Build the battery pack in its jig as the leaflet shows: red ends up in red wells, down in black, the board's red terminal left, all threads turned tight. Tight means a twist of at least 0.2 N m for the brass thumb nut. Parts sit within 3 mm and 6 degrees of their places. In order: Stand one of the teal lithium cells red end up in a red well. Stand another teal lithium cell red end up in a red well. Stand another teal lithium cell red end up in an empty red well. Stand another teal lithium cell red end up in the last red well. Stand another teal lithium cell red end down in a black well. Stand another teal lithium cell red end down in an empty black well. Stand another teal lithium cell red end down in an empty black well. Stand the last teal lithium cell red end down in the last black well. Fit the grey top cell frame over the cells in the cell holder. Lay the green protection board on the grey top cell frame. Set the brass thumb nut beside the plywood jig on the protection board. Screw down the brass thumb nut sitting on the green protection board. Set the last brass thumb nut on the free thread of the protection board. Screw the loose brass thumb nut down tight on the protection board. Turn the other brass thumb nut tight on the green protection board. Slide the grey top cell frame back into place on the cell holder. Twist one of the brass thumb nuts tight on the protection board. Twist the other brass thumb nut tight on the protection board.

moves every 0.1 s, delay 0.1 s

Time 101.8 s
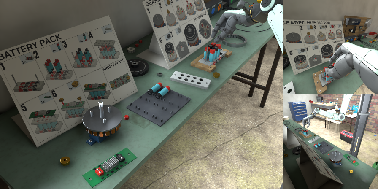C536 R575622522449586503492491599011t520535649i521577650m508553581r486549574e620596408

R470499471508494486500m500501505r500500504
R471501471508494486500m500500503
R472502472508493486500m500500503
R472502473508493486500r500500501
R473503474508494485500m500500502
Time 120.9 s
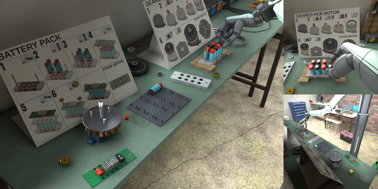C536 R589636538448577463442499581011t521536649i521577650m508554576r487551568e629574454

Rm500497507r500497508
R500498500m500499508r500499507
R500489500m500501505r500500505
R500479499501500499500i500501500m499502504r500500503
R496475496504499496500m499500503
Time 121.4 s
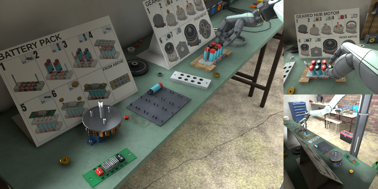C536 R589634539448577464442499581011t520535649i521577650m508552585r487549578e629575454

R491474492506499495500m500500503r500500501
R487476489506499494500m500500502
R480485483507499493500
R474494477508499492500m500500501
R469498473510499491500
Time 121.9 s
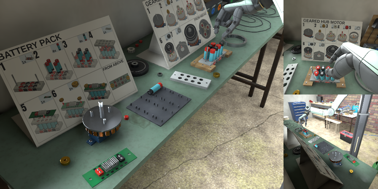C536 R583622534457586472441496580012t520535649i521578650m508552589r487549580e624583442

R465499469512499489500
R462501466512499488500
R462502466513499488500
R463502467513498488500
R464503467513498488500
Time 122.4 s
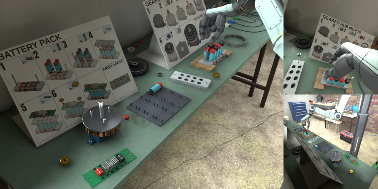C536 R565622517477597493438491578012t520535649i521578650m508552590r487549580e616593419

R465503469513499488500
R466503470513499488500
R467503471512499489500
R469503472512499489500
R470503472512498489500
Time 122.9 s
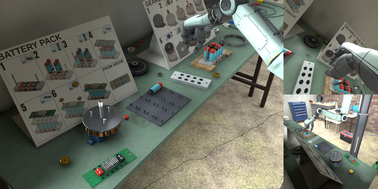C536 R547624501501598518434487574012t520535649i521578650m508552590r487549580e614596402

R469504472511498489500
R469504473511499489500
R468504472512499489500
R467504471512499489500
R467504471511499489500
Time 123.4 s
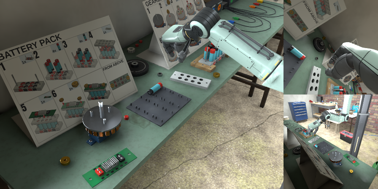C536 R530625486521589540429485569012t520535649i521578650m508552590r487549580e612597397

R464507468512499488500
R464512468512499488500
R471520474511499490500
R481527483509499491500
R492527492506499493500
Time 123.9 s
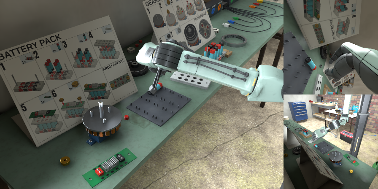C536 R513630470538571560425485565012t520535649i521578650m508552590r487549580e599595396

R498520498504499496500
R500510500
R500503500
hold
hold
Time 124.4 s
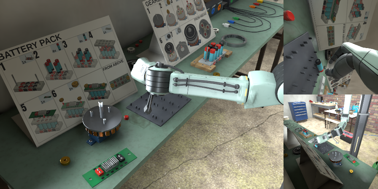C536 R510639468542563565423486563012t520535649i521578650m508552590r487549580e595594396

hold
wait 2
R501508499
R501516499
R500518499
R500516499
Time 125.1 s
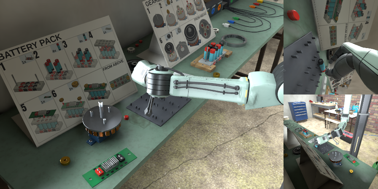C536 R511643468542563565423486563012t520535649i521578650m508552590r487549580e595594396

R500514499
R500511500
R500506500
hold
hold
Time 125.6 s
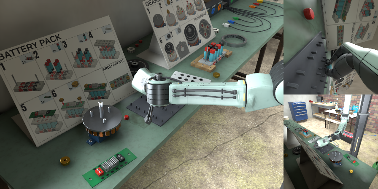C536 R511649468542563565423486563012t519535649i521578650m508552590r487549580e594593396

Rt501502500i500498500
R500501500500501500500t501505500i500495500
hold
Rt501505500i499500500
Rt501505500
R501500500t501505500
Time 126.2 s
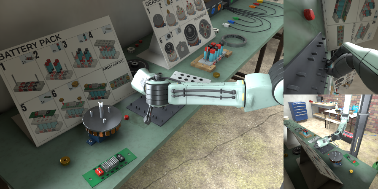C536 R511649468542563565424486563007t519539649i520577651m508552590r487549580e593593396

Rt501503499i501494499
Rt501506498i502489498m500500497r500500498
Rm500499496r500500496
Rt501505498i501492498m500500496
Rt501506498m500500496r500500497
Rt501505498i501493498m500500496r500500497
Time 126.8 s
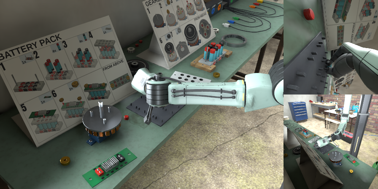C536 R511649468542563565424486563005t519540649i521575651m508552586r487549576e594593396

Rt501506499m500500496r500500497
R501499500t501505499m500500496r500500497
R501491500498500501500t501507499i501492498m500500497r500501497
R500484500496499503500t501505498i501494498m500501497
R500483500494499505500t500506498r500501498
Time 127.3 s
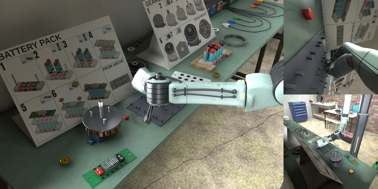C536 R511648468542564564424487563005t519540649i521575650m508552580r487549572e595594396

R501486500491500507500t501507498i501493498r500501499
R500488500489500508500t501509498i501492498m500500499r500501498
R498488500489499508500t501510497i501490497m500500498r500501498
R499489499488499509500t501511497i501489497
R499489498487499509500t501512497i501488497
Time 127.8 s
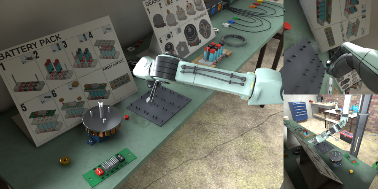C536 R510641467532579552425488565005t519540648i521575650m508553577r487551569e600595396

R497488498487499510500t501513496i502487496m500501499
R497489498486499511500
R497491497485499511500
R496492496485499511500r500501499
R496493496485498511500
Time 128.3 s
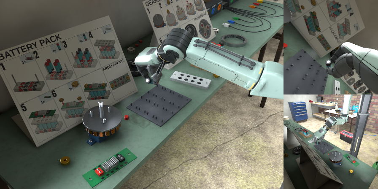C536 R508636464513595528425491566005t519540648i521574650m508554576r487551568e604596398

R496494496485498511500
R496495495485499511500
R495496495485499511500
R495497495485499511500
R495497495485499511500
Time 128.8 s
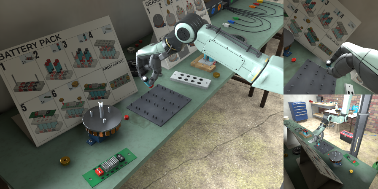C536 R505633460492600500425494566005t519540648i521574650m508554576r487552567e606596400

R495499495485499511500
R495500495486499511500
R495501495487499510500
R495503495487499509500
R496504496488499508500
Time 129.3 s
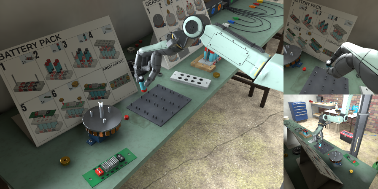C536 R501632456473592472424497565005t519540648i521574650m508554576r487552567e607596402

R497506496490499508500
R498508497491499508500
R499509498491499506500
R499511499493500505500
R499514499496500503500t502510497i501489497
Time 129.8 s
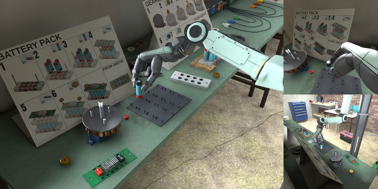C536 R498636454462580454423500564005t519540648i521574650m508554576r487552567e608595403

R499515499498500501500t502506498i501493498
R500512499t502505499i501495499m500499501r500499501
R501507500m500499502r500499502
R500502500t501506499
Rm500500502
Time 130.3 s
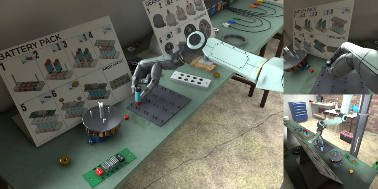C536 R498642453459577451423500564006t520539649i521575650m508554577r487551568e607595404

hold
Rt500505499i500496499r500500501
Rt500502500i500498500m500500499r500500501
Rt500499500i500501500r500500499
Rr500500499
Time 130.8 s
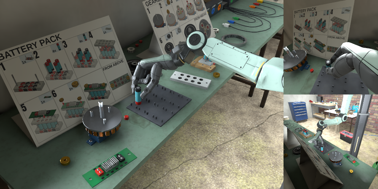C536 R498642453459577451423500564006t520539649i521575651m508553578r487551570e607595404

Rt500499500i500501500
Rt500499500i500501500
Rt500497500i500503500
Rt500495500i499504500m500500502r500499503
Ri499503500m500501505r500499506
Ri499501500m500499505r500498508
Rm500500503r500499506
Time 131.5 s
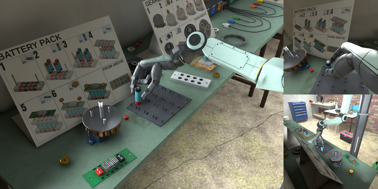C536 R498642453459577451423500564014t519534649i520580651m508553579r487550572e607595404

Rm500498505r500499505
Rm500498505
Rm500499505
hold
Rm499501502
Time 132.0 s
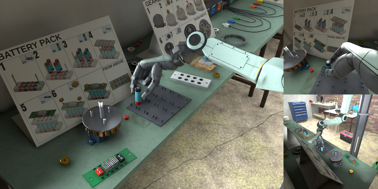C536 R498642453459577451423500564014t519533649i520580651m509551587r487549579e607595404

R500499500m499501502
R500494500
R499488500
R499487500500500501500
R499489500
R500494500
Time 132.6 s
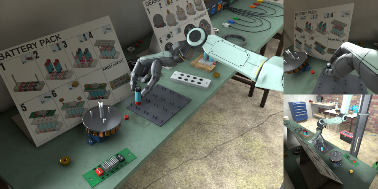C536 R497638453459577451423500564014t519533649i520580651m508552589r487549579e607595404

hold
hold
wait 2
R500499500
hold
R500500500
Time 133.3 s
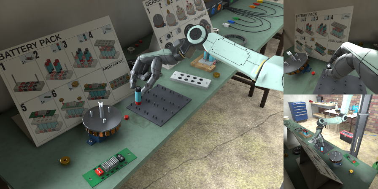C536 R497636453459577451423500564014t519533649i520580651m508552589r487549579e607595404

hold
hold
R500500499
R499500497
hold
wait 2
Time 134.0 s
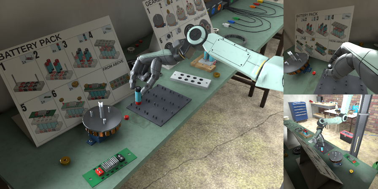C536 R497636452459577451423500564014t519533649i520580651m508552589r487549579e608595404

Rt500504500i501495500
Rt500506500i501493500
Ri501493500
Rt500505500i501493500
Rt500503499i500496499
Rt501508497i501492497m500500498r500500498
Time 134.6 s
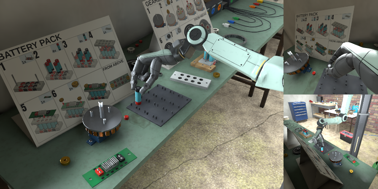C536 R497636452459577451423500564007t520537649i521574651m508552590r487549579e608595404

Rt501513496i502488496m500500496r500500496
Rt501514496i502487496
Rm500500496r500500497
Rm500500496r500500497
Rr500500497
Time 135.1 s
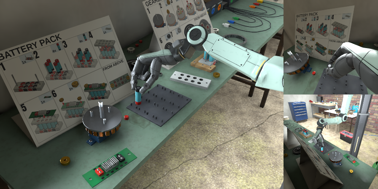C536 R497636452459577451423500564005t519538649i521573650m508553585r487549575e608595404

Rm500500496r500501497
Rm500500496r500501497
R501494500
R501483500t502513496m500500497r500501497
R502474502500502500500
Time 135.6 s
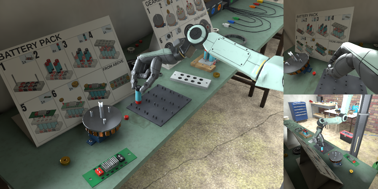C536 R497634452459577451423500564005t519538649i521573650m508553579r487550570e608595403

R506468505500504500500m500501497r500501498
R514470514500505500500
R525477525500507500500
R533485532499508500500
R536490536499508500500
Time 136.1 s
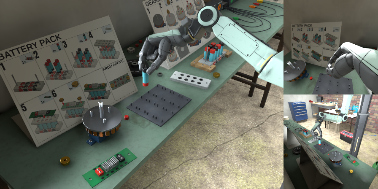C536 R505620461454577456430499572006t519539648i521573650m508554576r487551568e610596403

R537494537500509499500
R537495536500510499500
R538494536500510500500
R538494537501510500500
R538494537501510499500
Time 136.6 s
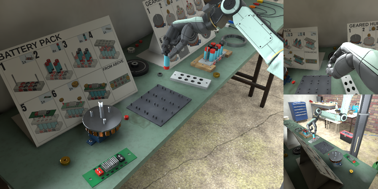C536 R526616482446577464444500583006t519539648i521573650m508554576r487551568e614596404

R537494537500510499500
R537494537500511500500
R537494537500511500500
R537494537500511499500
R537494537500511499500
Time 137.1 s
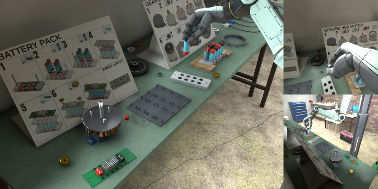C536 R546612503440577476462500593006t519539648i521573650m508554576r487551568e616595409

R537494537501510499500
R537494536501510499500
R536493537501510500500
R536494537500510500500
R537494536500510499500
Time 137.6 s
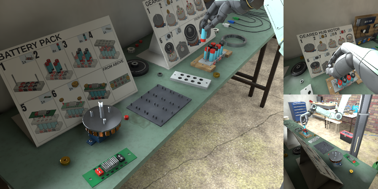C536 R566609524437577488481499598006t519539648i521573650m508554576r487551568e618593419

R537495536501509499500
R532503532501508500500
R523516524500507500500
R514522513500506499500
R506521505501504499500
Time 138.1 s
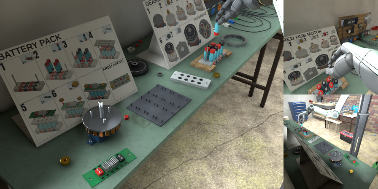C536 R583612542436577497496500600006t519539648i521573650m508554576r487551568e622590429

R501515501
R499507499
hold
hold
hold
hold
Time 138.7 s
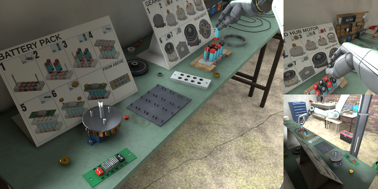C536 R584617542436577500498499600006t519539648i521573650m508554576r487551568e622590427

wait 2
R500510500
R499521500
R499527499
R500526500500501500500
R501521500
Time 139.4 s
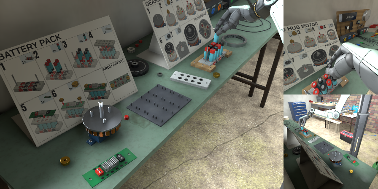C536 R584625542436577499498499600006t519539648i521573650m508554576r487551568e622591427

R500516500
R500512500
R500510500
R501506500
R500504499
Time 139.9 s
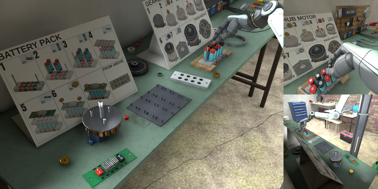C536 R584633542436577500499499600006t521539648i521573650m508554576r487551568e622591426

hold
hold
hold
hold
hold
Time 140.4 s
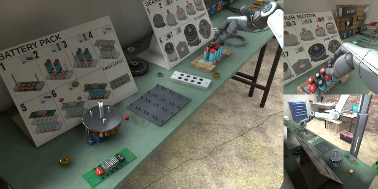C536 R584635542436577500499499600006t520539648i521573650m508554576r487551568e622591426

hold
Rt501511497r500501499
Rt501505499i501494498
Rt500500499i500501500r500499500
Rt500499500r500499501
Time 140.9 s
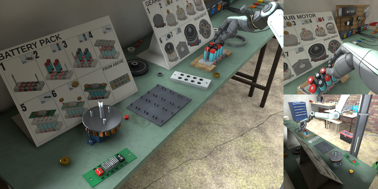C536 R584634542436577500499499600006t520538648i521573650m508554576r487552567e622591426

hold
Rt500499500i500501500
Rt500499500
Rt500498500i499503500
Ri499502500
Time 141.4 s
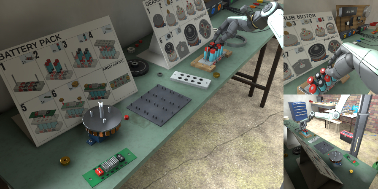C536 R584634542436577500499499600009t520536648i521576651m508554576r487551568e622591426

Ri500501500
hold
hold
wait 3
R500494500
R500484500
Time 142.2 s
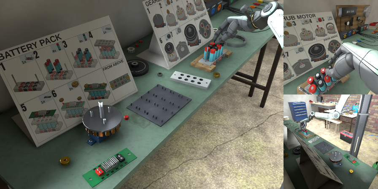C536 R584634542436577500499499600012t520535648i521577651m508554576r487551568e622591426

R500480500m500500501
R500481500i499501499m500500502r500498505
R500487500m500499508r500497507
R500495500m500499506r500498508
Rm500497506r500500506
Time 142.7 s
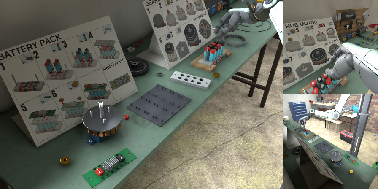C536 R584626542437577500499499600012t520535648i520578650m508553579r487549573e622591426

R500500500i500499500m500498505r500501504
hold
Rr500500501
Rm500501502r500500501
hold
Rm500501502
Rm500501502
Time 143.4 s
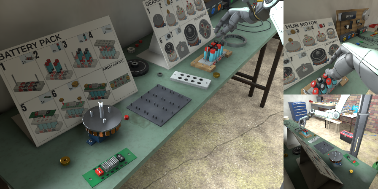C536 R584625542436577500499499600011t520535648i520578650m508551588r487549580e622591426

Rt500498500i500501500
R496498494499501499500t500495500i499505500m500501501
R490495486499502496500t500492500i499508500
R482491476499504493500t500490500i499510500
R476488467498506491500t500489500i499511500
R472487461497508489500t500489500i500511500
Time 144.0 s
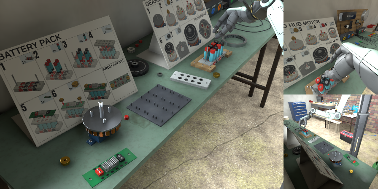C536 R580623536441581501503500600023t519527648i520586650m508552590r487549580e620593420

R470488459496509487500t500490500i500510500
R470493460496509487500i500506500
R472498462496508487500
R472502463496508487500
R472506464496508487500
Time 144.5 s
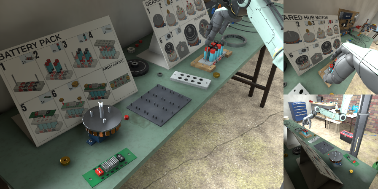C536 R565619514462593505520503598043t519514648i519599650m508552590r487549580e615596406

R473511463496508487500
R473516463496509487500
R472521464496509487500
R477528472496507488500
R485533483496506490500
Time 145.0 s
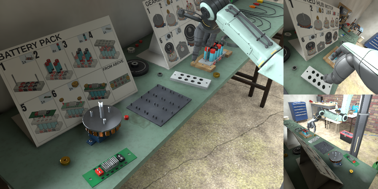C536 R552626494487599504538501593043t519514648i519599650m508552590r487549580e609596403

R493530492497505492500
R497522497498503495500
R499512499499501498500
hold
hold
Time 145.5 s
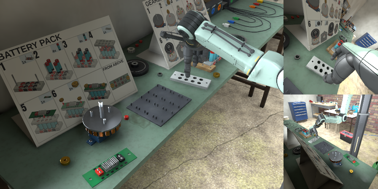C536 R548640489500600501545499589043t519514648i519599650m508552590r487549580e604595405

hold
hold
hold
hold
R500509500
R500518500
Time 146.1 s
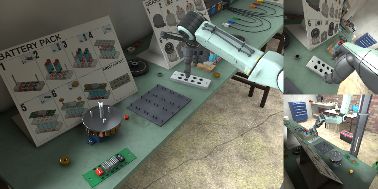C536 R548640489500600501545499589043t519514648i519599650m508552590r487549580e604595405

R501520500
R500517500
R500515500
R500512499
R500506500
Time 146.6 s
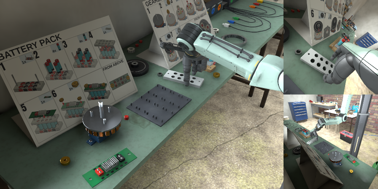C536 R548650489500600501545499589043t519514648i519599650m508552590r487549580e604595404

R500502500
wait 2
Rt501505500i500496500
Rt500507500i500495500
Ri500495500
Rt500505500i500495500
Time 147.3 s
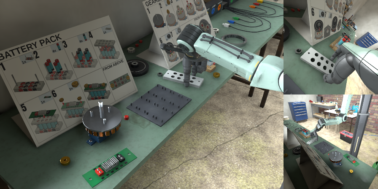C536 R548650489500600501545499589040t519516648i519597650m508552590r487549580e604595404

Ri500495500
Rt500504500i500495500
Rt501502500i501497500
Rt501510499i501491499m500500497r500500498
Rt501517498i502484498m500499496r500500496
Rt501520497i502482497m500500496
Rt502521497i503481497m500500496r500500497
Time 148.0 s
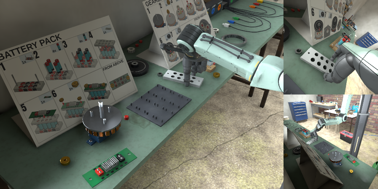C536 R548650489500600501545499589034t519519648i519591650m508552587r487549578e604595404

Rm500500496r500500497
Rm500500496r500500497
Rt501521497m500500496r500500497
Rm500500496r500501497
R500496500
